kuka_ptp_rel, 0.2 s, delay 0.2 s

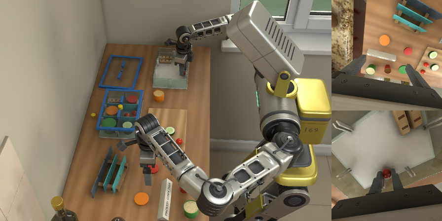R joints 57 81 -65 100 -96 84 35, 386 -445 27, 0 0 -100, -29 -96 0, 24. L joints 98 46 -84 94 96 -101 49, 469 223 173, 0 0 -100, 0 -100 0, 110. Torso joints 402. Base. Camera 337 1045 1305, 6 -69 -72, -100 -7 -2

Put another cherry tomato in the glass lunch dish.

R: PTP_REL {A1 0.09, A2 -0.08, A3 0.01, A4 0.15, A5 -0.24, A6 0.21, A7 0.23}
R: GRIP(28.3)
